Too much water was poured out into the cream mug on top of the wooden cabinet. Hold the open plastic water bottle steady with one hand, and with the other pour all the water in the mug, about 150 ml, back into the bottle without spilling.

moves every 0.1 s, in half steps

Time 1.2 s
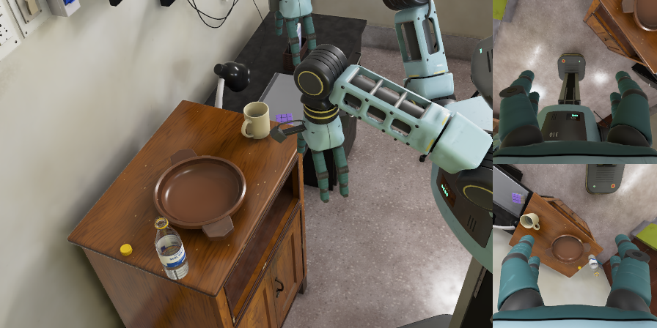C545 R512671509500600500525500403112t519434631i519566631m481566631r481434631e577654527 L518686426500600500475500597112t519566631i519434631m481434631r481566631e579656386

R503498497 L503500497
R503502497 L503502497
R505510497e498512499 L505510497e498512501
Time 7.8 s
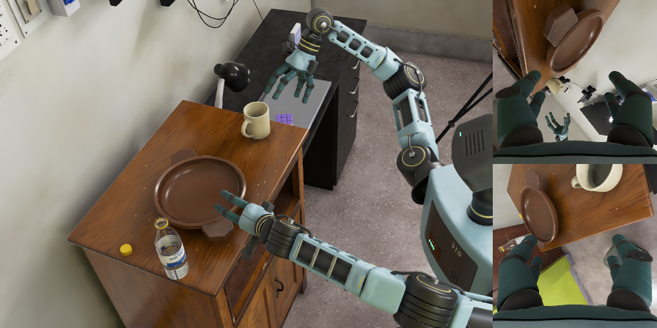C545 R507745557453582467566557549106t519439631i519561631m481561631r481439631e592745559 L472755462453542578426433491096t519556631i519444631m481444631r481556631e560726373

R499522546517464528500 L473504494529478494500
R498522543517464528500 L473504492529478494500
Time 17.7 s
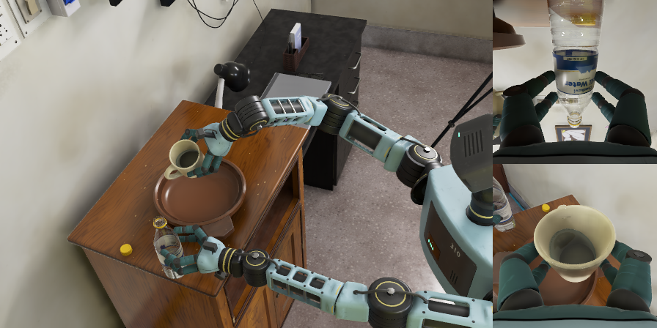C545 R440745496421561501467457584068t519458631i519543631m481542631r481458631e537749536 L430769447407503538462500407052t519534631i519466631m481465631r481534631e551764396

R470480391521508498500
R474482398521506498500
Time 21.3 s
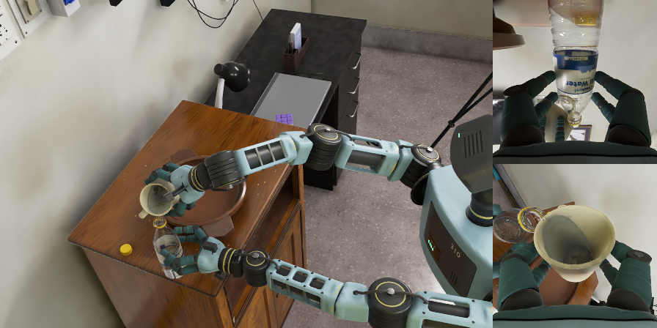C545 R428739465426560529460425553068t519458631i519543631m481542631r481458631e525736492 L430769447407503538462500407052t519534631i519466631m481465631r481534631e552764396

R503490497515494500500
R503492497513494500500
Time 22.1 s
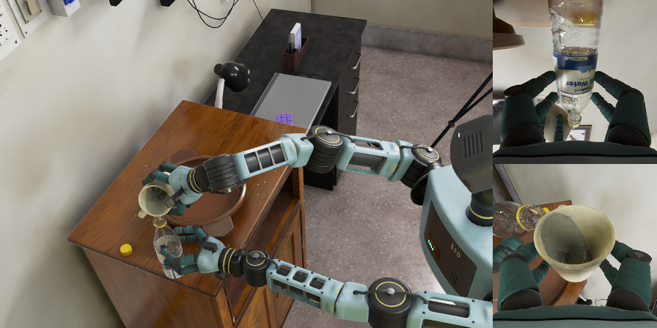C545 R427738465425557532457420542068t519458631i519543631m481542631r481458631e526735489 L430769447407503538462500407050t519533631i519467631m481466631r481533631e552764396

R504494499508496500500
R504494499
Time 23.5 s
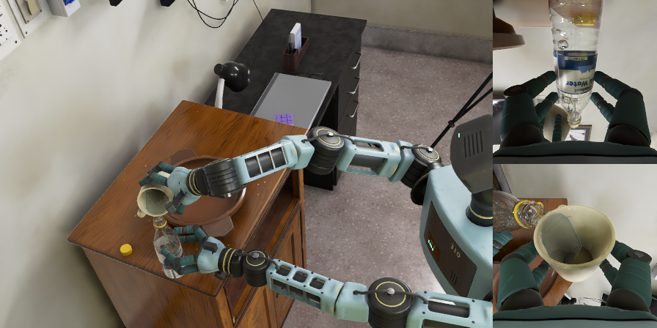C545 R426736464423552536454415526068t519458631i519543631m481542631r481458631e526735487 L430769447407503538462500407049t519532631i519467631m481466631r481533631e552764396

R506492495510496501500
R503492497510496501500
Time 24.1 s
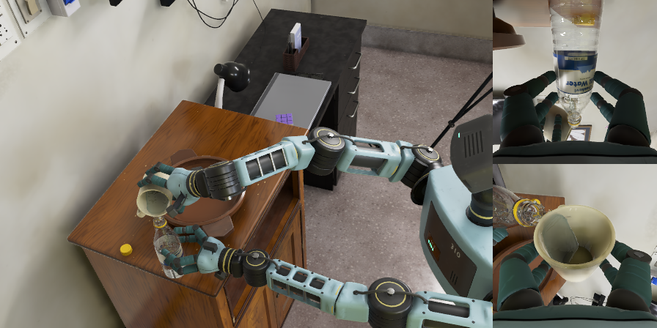C545 R425735464421549538454413517068t519458631i519543631m481542631r481458631e526735487 L430769447407503538462500407049t519532631i519467631m481466631r481533631e552764396

R503494497512496501500
R506494495512496501500
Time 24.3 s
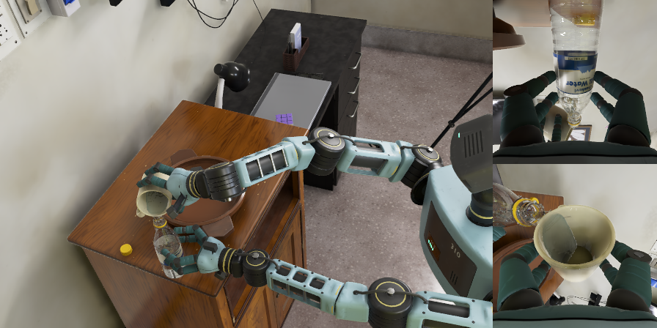C545 R425735464421548538454412514068t519458631i519543631m481542631r481458631e526735486 L430769447407503538462500407049t519532631i519467631m481466631r481533631e552764396

R506492495512494501500
R504492495512494501500
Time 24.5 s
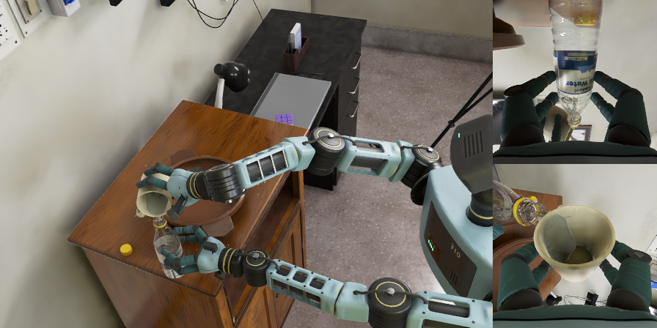C545 R425734463420546539454412510068t519458631i519543631m481542631r481458631e526735487 L430769447407503538462500407049t519532631i519467631m481466631r481533631e552764396

R504490495514494502500
R504490495514494502500
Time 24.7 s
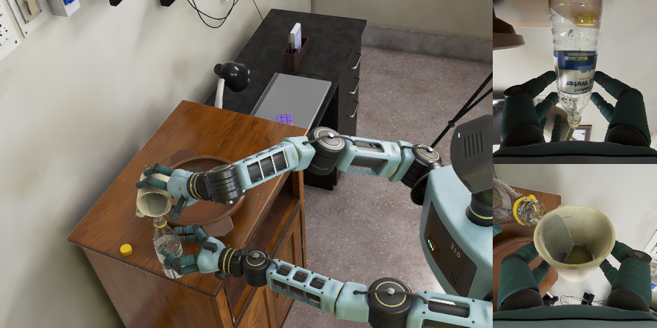C545 R425734463419545539454411506068t519458631i519543631m481542631r481458631e526735487 L430769447407503538462500407049t519532631i519467631m481466631r481533631e552764396

R504490493516494503500
R504492495516494503500 Lt500495499i500507499m500507499
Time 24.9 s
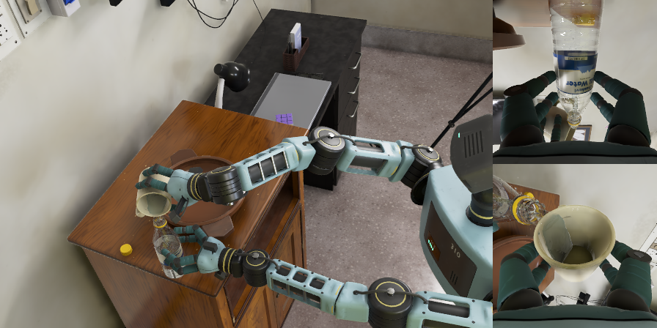C545 R425733463419542540454411502068t519458631i519543631m481542631r481458631e526735487 L430769447407503538462500407049t519532631i519467631m481466631r481533631e552764396

R502492492516494503500
R502492492516494503500
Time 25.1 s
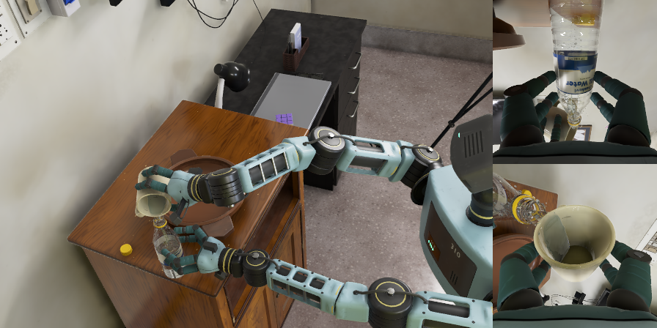C545 R424733462418540540455411497068t519458631i519543631m481542631r481458631e526735487 L430769447407503538462500407049t519532631i519467631m481466631r481533631e552764396

R502490492518492503500
R505490491518492503500
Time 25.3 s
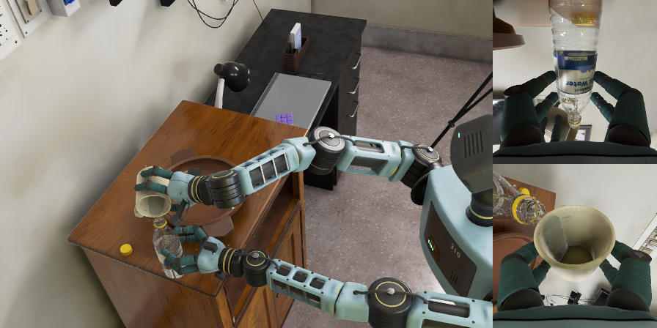C545 R424732462417538540456411492068t519458631i519543631m481542631r481458631e526735487 L430769447407503538462500407049t519532631i519467631m481466631r481533631e552764396

R505490491518492503500
R505492491520492504500
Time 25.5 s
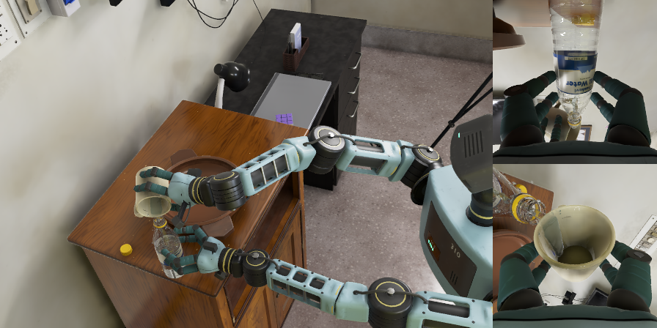C545 R424732461415535540457411486068t519458631i519543631m481542631r481458631e526734488 L430769447407503538462500407049t519532631i519467631m481467631r481533631e552764396

R503492490520492504500
R503492490520492504500
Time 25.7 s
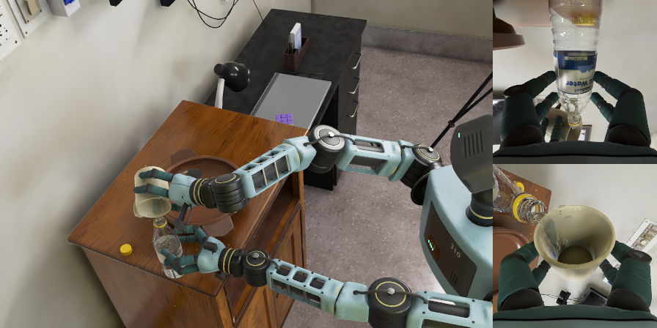C545 R424731460414532540458411480068t519458631i519543631m481542631r481458631e526734488 L430769447407503538462500407049t519532631i519467631m481467631r481533631e552764396

R505492491520492504500
R505492491518494503500
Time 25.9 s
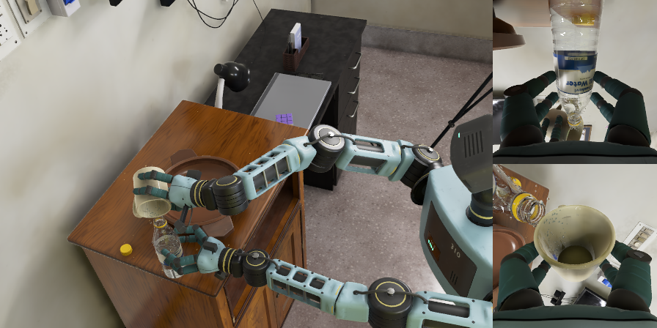C545 R424731460413529540459412474068t519458631i519543631m481542631r481458631e526734489 L430769447407503538462500407049t519532631i519467631m481467631r481533631e552764396

R504492493513496504500
R504494493508496502500
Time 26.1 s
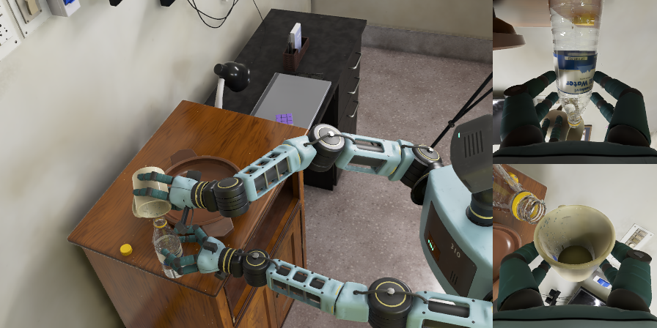C545 R424730459412526540461413470068t519458631i519543631m481542631r481458631e526734489 L430769447407503538462500407049t519532631i519467631m481467631r481533631e552764396

R506496495
hold
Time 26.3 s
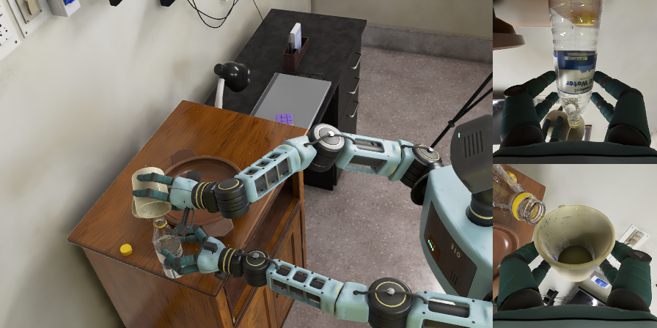C545 R424730459412525539461414468068t519458631i519543631m481542631r481458631e526734489 L430769447407503538462500407049t519532631i519467631m481467631r481533631e552764396

hold
hold
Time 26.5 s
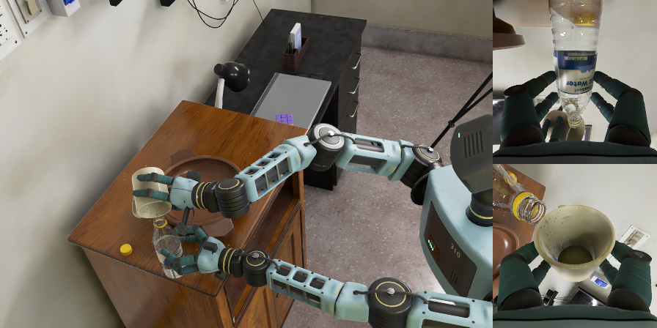C545 R424730459411525539461414468068t519458631i519543631m481542631r481458631e526734489 L430769447407503538462500407049t519532631i519467631m481467631r481533631e552764396

hold
hold
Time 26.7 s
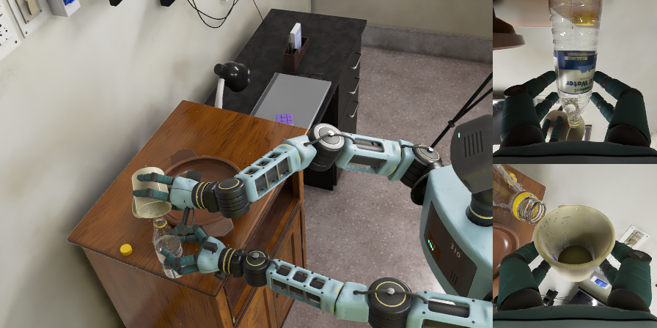C545 R424730459411525539461414468068t519458631i519543631m481542631r481458631e526734489 L430769447407503538462500407049t519532631i519467631m481467631r481533631e552764396

R503496503492502498500
R503496509484502497500
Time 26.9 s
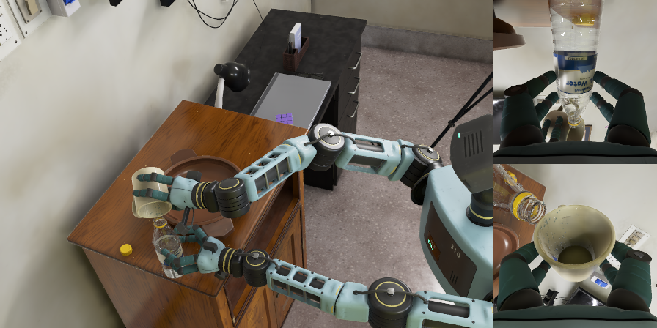C545 R424730459412526539461413469068t519458631i519543631m481542631r481458631e526734489 L430769447407503538462500407049t519532631i519467631m481467631r481533631e552764396

R502498521473502494500
R500498535462502493500
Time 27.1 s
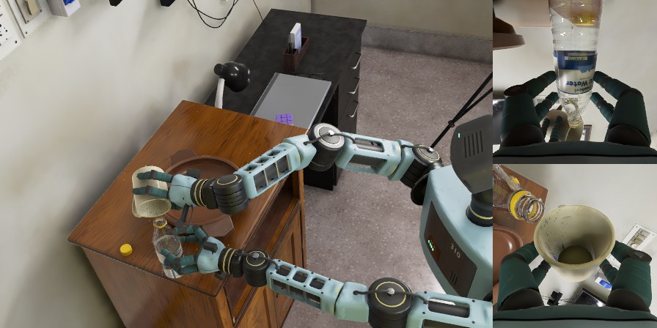C545 R423730460412530538459412475068t519458631i519543631m481542631r481458631e526734490 L430769447407503538462500407049t519532631i519467631m481467631r481533631e552764396

R499500548455502491500
R499502560453502490500
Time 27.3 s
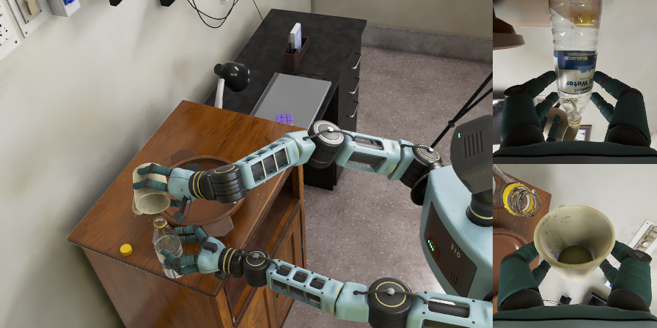C545 R423730464413537534457411486068t519458631i519543631m481542631r481458631e526734493 L430769447407503538462500407049t519532631i519467631m481467631r481533631e552764396

R501504569453502490500
R502506578453502490500
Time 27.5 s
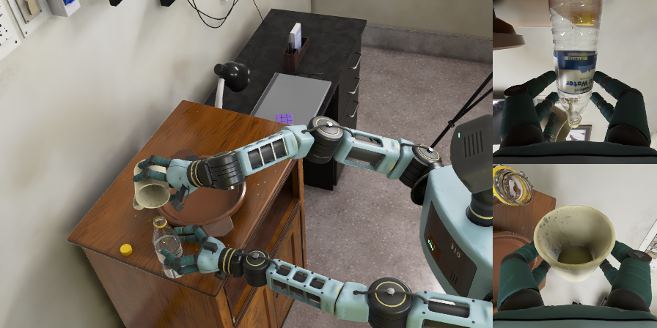C545 R423731469415544529454411498068t519458631i519543631m481542631r481458631e526734497 L430769447407503538462500407049t519532631i519467631m481467631r481533631e552764396

R504510587453504490500
R505512595455504491500
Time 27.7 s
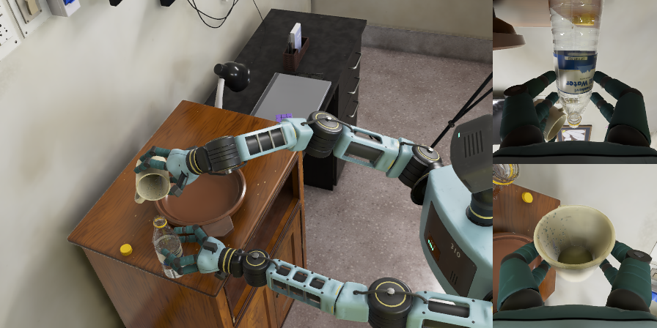C545 R422732476416550524451413511068t519458631i519543631m481542631r481458631e527735503 L430769447407503538462500407049t519532631i519467631m481467631r481533631e552764396

R509514603454504493500
R514516608454502493500
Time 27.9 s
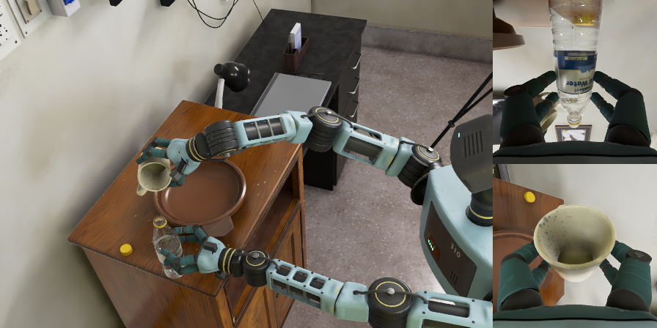C545 R422734484418555518449417522068t519458631i519543631m481542631r481458631e528736510 L430769447407503538462500407049t519532631i519467631m481467631r481533631e551764396

R519516612454502493500
R525518614457502491500
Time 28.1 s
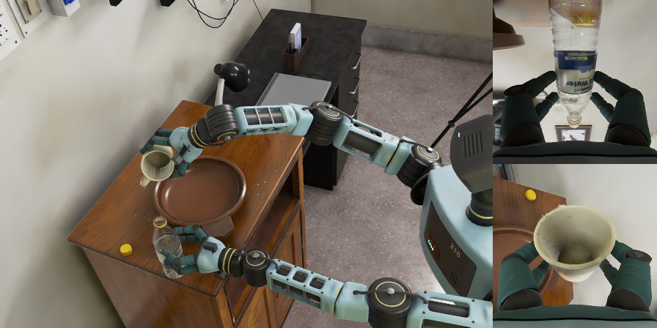C545 R423736493419558510448422533068t519458631i519543631m481542631r481458631e529739518 L430769447407503538462500407049t519532631i519467631m481467631r481533631e551764396

R530522617459502492500
R536524617460502493500
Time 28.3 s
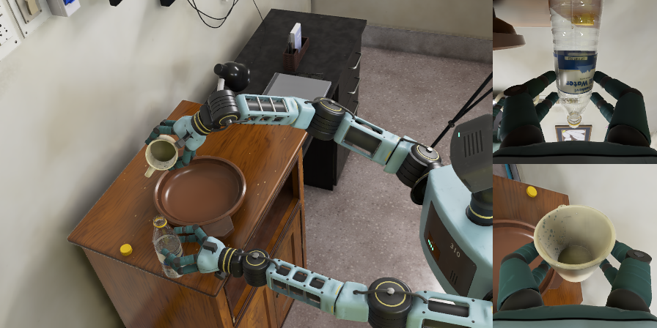C545 R425738502421561504446428543068t519458631i519543631m481542631r481458631e532741525 L430769448407503538462500407049t519532631i519467631m481467631r481533631e551764396

R542526619460502493500
R549526619460502493500
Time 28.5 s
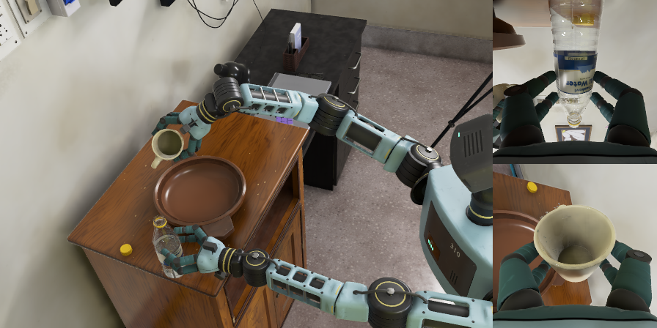C545 R428740512422563497445434551068t519458631i519543631m481542631r481458631e535744532 L430769447407503538462500407049t519532631i519467631m481467631r481533631e551764396

R553528616462504493500
R558528613464504496500
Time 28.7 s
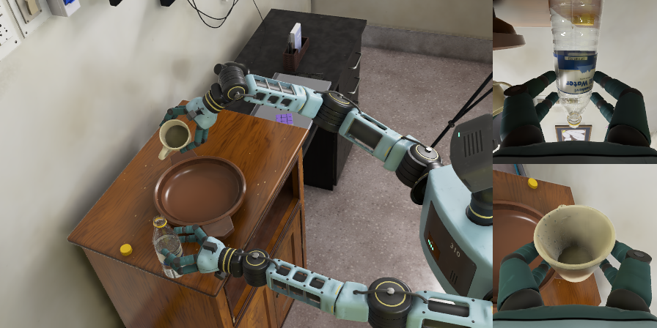C545 R432743522424564490444442558068t519458631i519543631m481542631r481458631e539747538 L430769448407503538462500407049t519532631i519467631m481467631r481533631e551764395

R565532611464502494500
R570534608464502494500
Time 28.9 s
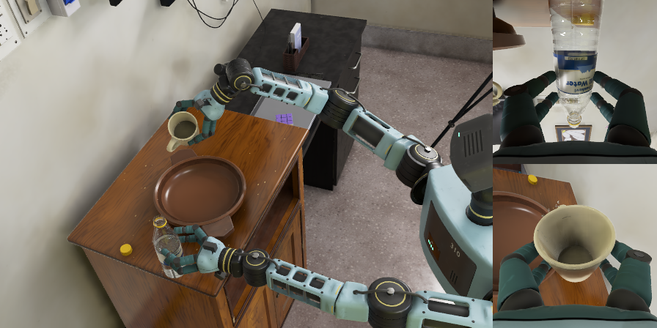C545 R437746531424564484444449565068t519458631i519543631m481542631r481458631e544750544 L430769447407503538462500407049t519532631i519467631m481467631r481533631e551764395

R575536607464502494500
R578538602466502494500
